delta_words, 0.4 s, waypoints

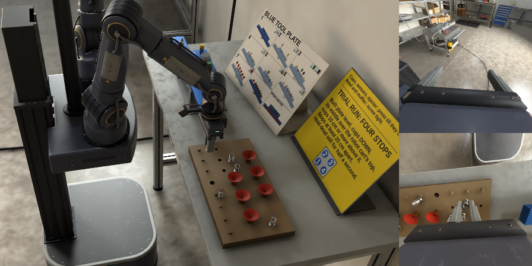R 87 1032 1125, 0 100 0, -24 0 97, 17. L -633 805 1794, -75 41 -52, -57 0 82, 110. Base. Camera 1102, 4 66 75, 100 -6 0

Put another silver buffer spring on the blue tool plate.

R left 24 up 67 away 149 tipaway 0 close 5 L right 0 tipaway 0
